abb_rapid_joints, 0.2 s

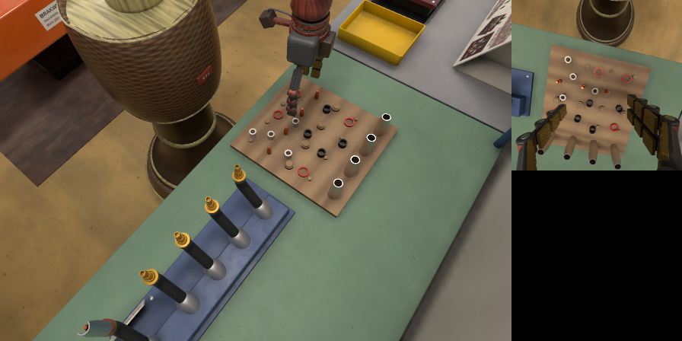R joints -1 10 32 107 0 31 -11, 503 10 130, 0 0 -100, -21 98 0, 108. Torso joints 266. Camera 719 -423 711, -29 33 -90, 82 58 -5
MoveAbsJ [-1.2,10.1,32.3,106.6,-0.2,31.0,-10.9], vmax, fine, tool0;
g_MoveTo 107.7;
Set_torso [265.8];

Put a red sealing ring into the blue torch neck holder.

MoveAbsJ [-1.1,9.7,33.3,107.8,-0.4,29.1,-22.4], vmax, fine, tool0;
g_MoveTo 72.3;
